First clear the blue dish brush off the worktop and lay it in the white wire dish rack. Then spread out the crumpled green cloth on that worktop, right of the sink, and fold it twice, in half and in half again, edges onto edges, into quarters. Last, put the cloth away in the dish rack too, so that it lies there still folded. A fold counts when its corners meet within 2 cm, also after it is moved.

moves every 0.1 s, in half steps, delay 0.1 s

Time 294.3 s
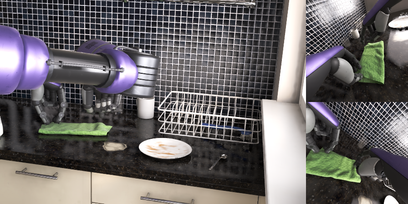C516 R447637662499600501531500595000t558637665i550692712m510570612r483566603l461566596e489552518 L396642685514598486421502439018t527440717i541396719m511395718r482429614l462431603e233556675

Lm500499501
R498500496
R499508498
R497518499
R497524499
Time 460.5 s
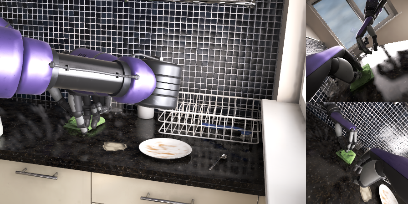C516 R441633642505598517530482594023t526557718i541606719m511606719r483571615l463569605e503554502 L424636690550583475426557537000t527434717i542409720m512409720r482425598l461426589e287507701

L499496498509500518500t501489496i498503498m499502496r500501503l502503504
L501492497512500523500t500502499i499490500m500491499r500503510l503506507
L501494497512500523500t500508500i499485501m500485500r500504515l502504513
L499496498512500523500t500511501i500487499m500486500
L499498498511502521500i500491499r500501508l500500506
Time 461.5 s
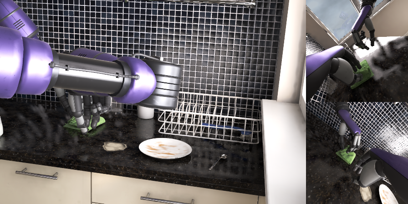C516 R441633642505598517530482594023t526557718i541606719m511606719r483571615l463569605e503554502 L423637691528595486415531542023t527442717i541393719m511392719r483430615l463432604e302486697

Lt501491498i500503499m500504499
L497496499r500500495l501499496
Lt500498500m500501500r500499495l501499496
Lt500501500r500499495l501499496
Lt499503501i500500501r500499495l501499496
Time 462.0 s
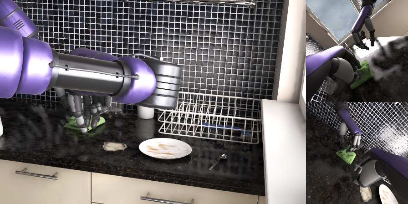C516 R441633642505598517530482594023t526557718i541606719m511606719r483571615l463569605e503554502 L423637691528595486415531542011t527433716i541395718m511396718r483429608l463430597e302486697

Lt499503501i500499501m500499501r499499495l500499496
L490498503503500501500t500503501m500498501r499498497l500499498
L481496507t500502501m500499501r499498500l500500501
L477496508501500502500r500499504l501501504
L475498509500500504500t500501500r500500505l501502505
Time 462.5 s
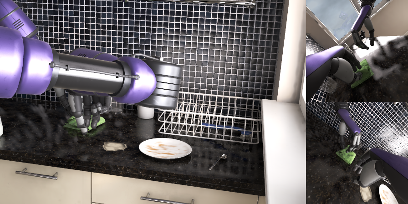C516 R441633642505598517530482594023t526557718i541606719m511606719r483571615l463569605e503554502 L421637692528595487415531542016t527437717i541395719m511394719r483428604l462429594e300485696

L479498511t500501500r500501505l501502504
L479498511502500504500r500501504l501501503
L478498509503500505500r500501503l501501503
L477496508r500500503
L478492509502502504500l500500502
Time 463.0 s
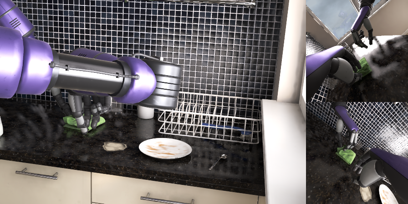C516 R441633642505598517530482594023t526557718i541606719m511606719r483571615l463569605e503554502 L416637694525596488414528542017t526438717i541395719m511394719r483429611l463431600e299482695

L478490509503502505500r500500502
L480480508505500509500l500500501e555468489
L481470507506500511500t500504500m500499500r500501503l501500503e563454483
L483464507504500512500e564450480
L485466506504500512500
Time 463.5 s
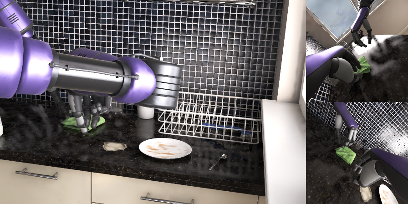C516 R441633642505598517530482594023t526557718i541606719m511606719r483571615l463569605e503554502 L411632697520597491413522543019t526440717i541395719m511394719r483430614l463431604e301472691

L488480504
hold
hold
L498498501501502502500
hold
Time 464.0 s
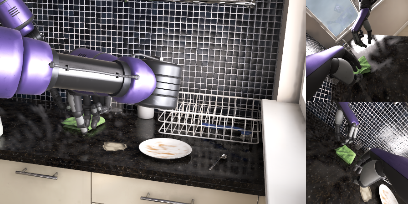C516 R441633642505598517530482594023t526557718i541606719m511606719r483571615l463569605e503554502 L409629698516598492412518543022t526442717i541395719m511394719r483430615l463431605e304468689

L499498498t500504500i500495500m500496500
L503506496498500496500t500506500i500493500m500494500
L510516493496500493500m500495500
L511524492495500491500
L511524492497498490500
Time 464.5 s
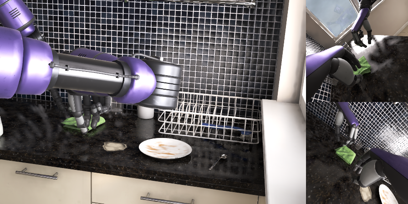C516 R441633642505598517530482594023t526557718i541606719m511606719r483571615l463569605e503554502 L411632697518598490413521544033t526448717i541388719m511388719r483430615l463431605e304473692

L511524490498498492500
L509524491499498494500
L506524495
L504522495
L501514497
